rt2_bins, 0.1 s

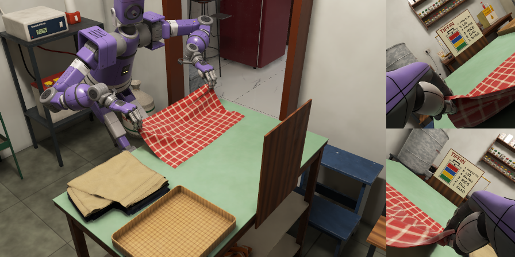R 498 -325 916, 43 10 -90, 88 19 44, 0, tips 16 47 121, 21 57 125, 4 56 124, -13 53 121. L 499 160 917, 43 -11 -89, -87 22 -45, 0, tips 15 -49 124, 20 -64 126, 4 -60 126, -12 -51 120. Base. Camera 1577 -1178 1766, -56 63 -54, 75 66 -2

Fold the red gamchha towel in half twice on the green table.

0 133 129 135 127 135 125 255 128 128 128 128 128 128 128 128 128 128 128 128 132 129 135 130 134 132 255 128 128 128 128 128 128 128 128 128 128 128 128 128 128 128
